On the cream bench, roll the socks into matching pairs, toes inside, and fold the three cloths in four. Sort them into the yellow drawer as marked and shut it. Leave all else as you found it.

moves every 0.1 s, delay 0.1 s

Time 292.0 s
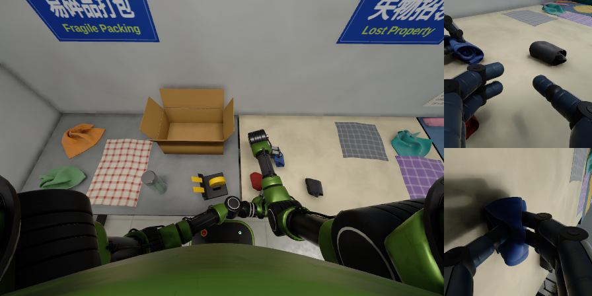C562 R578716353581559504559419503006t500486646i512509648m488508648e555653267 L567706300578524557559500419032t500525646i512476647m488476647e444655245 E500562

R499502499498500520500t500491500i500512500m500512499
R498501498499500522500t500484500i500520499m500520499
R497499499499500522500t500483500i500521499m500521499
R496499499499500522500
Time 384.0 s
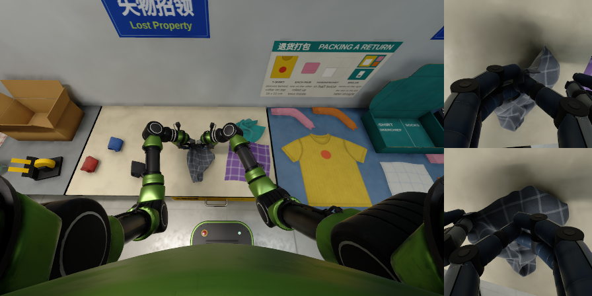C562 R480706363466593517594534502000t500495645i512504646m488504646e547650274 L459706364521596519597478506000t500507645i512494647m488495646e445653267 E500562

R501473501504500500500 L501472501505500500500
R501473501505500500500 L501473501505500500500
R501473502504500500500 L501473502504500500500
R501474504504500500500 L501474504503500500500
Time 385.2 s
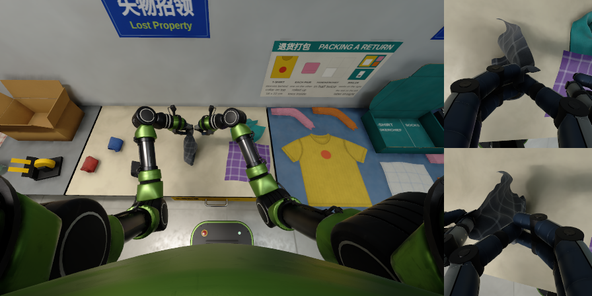C562 R481679369467589530594533507000t500495645i512504646m488504646e547650275 L460679370520593532597477503000t500507645i512494647m488495646e445653269 E500562

R501478507 L501479506
R501484504502500500500 L501484504502500500500
R501490502 L501489502
hold
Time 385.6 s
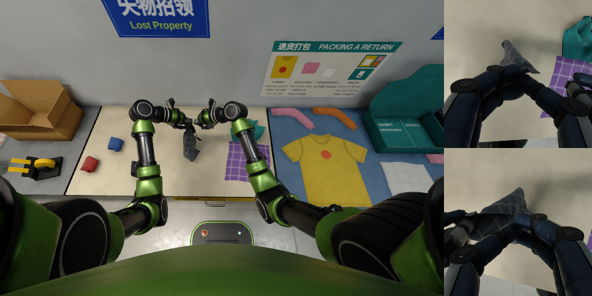C562 R481671372467589532594533508000t500495645i512504646m488504646e546649277 L461671373521592534597477503000t500507645i512494647m488495646e444652272 E500562

hold
hold
hold
hold
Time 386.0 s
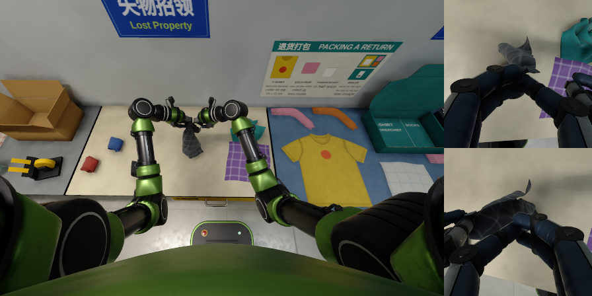C562 R481670373467588533594533508000t500495645i512504646m488504646e546649278 L461670373521591535597477502000t500507645i512494647m488495646e444652272 E500562

hold
hold
hold
hold
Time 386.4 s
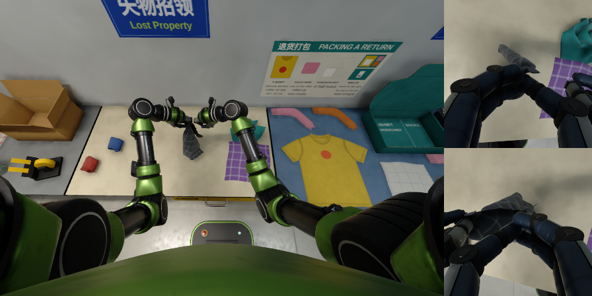C562 R481670373467588533594533508000t500495645i512504646m488504646e546649277 L461670373521591535597477502000t500507645i512494647m488495646e444652272 E500562

hold
hold
hold
hold
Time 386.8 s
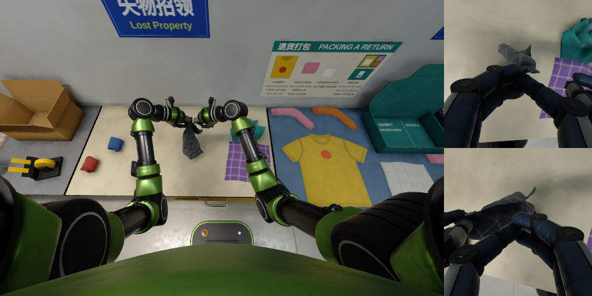C562 R481670373467588533594533508000t500495645i512504646m488504646e546649278 L461670373521591535597477502000t500507645i512494647m488495646e444652272 E500562

hold
hold
hold
hold
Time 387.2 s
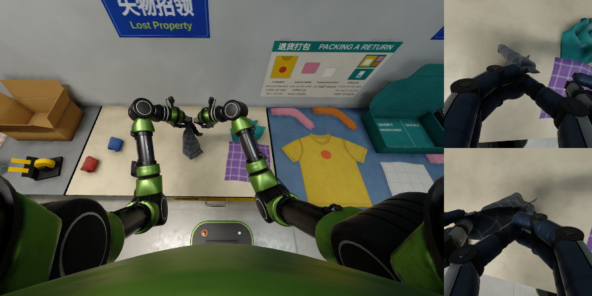C562 R481670373467588533594533508000t500495645i512504646m488504646e546649278 L461670373521591535597477502000t500507645i512494647m488495646e444652272 E500562

hold
hold
hold
hold
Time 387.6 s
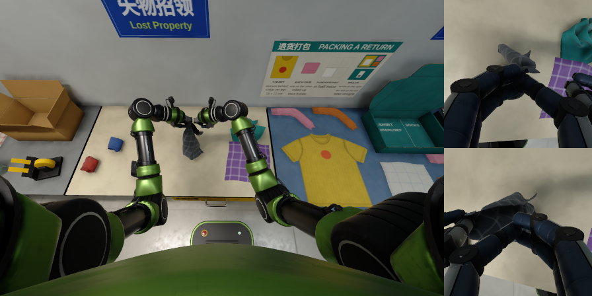C562 R481670373467588533594533508000t500495645i512504646m488504646e546649278 L461670373521591535597477502000t500507645i512494647m488495646e444652272 E500562

hold
hold
hold
hold
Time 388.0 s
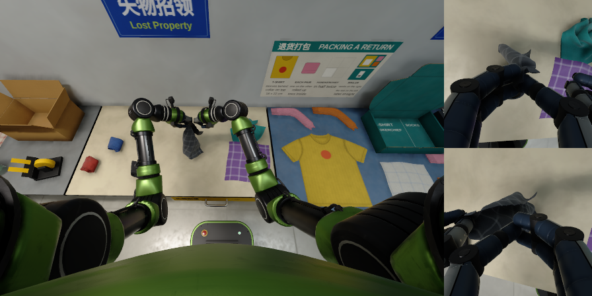C562 R481670373467588533594533508000t500495645i512504646m488504646e546649278 L461670373521591535597477502000t500507645i512494647m488495646e444652272 E500562

hold
hold
hold
hold
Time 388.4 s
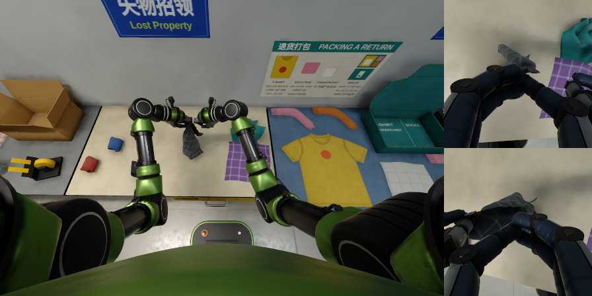C562 R481670373467588533594533508000t500495645i512504646m488504646e546649278 L461670373521591535597477502000t500507645i512494647m488495646e444652272 E500562

hold
hold
hold
hold
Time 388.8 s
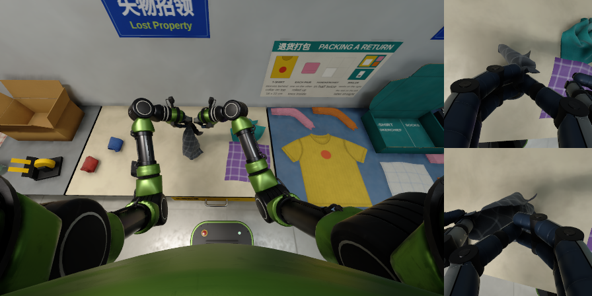C562 R481670373467588533594533508000t500495645i512504646m488504646e546649278 L461670373521591535597477502000t500507645i512494647m488495646e444652272 E500562

hold
hold
hold
hold
